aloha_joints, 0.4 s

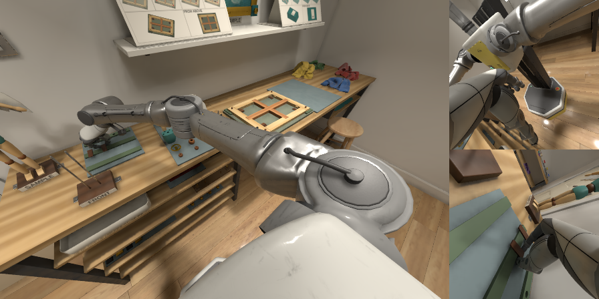R joints 83 14 -73 45 96 -41 -59, 853 84 24, 47 -1 -88, 1 100 0, 6, tips 16 35 134, 17 67 135, 7 47 80, -11 43 71. L joints 14 91 19 132 152 -104 -72, 306 362 218, 0 0 -100, 71 71 0, 104, tips 9 10 133, 25 -112 135, 6 -113 135, -11 -113 131. Torso joints 586. Base. Head -38 46. Camera 118 -47 506, 54 -43 -72, -62 -78 0
[0.249, 1.595, 0.330, 2.297, 2.655, -1.822, -1.256, 1.00, 0.009, 0.010, 0.133, 0.025, -0.112, 0.135, 0.006, -0.113, 0.135, -0.011, -0.113, 0.131, 1.449, 0.240, -1.266, 0.777, 1.683, -0.713, -1.026, 0.05, 0.016, 0.035, 0.134, 0.017, 0.067, 0.135, 0.007, 0.047, 0.080, -0.011, 0.043, 0.071, 0.586, 0.000, 0.000, 0.000, -0.669, 0.800]

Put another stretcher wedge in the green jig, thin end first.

[0.248, 1.595, 0.330, 2.297, 2.655, -1.822, -1.256, 1.00, 0.009, 0.010, 0.133, 0.025, -0.112, 0.135, 0.006, -0.113, 0.135, -0.011, -0.113, 0.131, 1.455, 0.251, -1.266, 0.795, 1.678, -0.718, -1.010, 0.00, 0.018, 0.052, 0.129, 0.020, 0.052, 0.130, 0.007, 0.047, 0.074, -0.011, 0.043, 0.066, 0.586, 0.000, 0.000, 0.000, -0.668, 0.800]
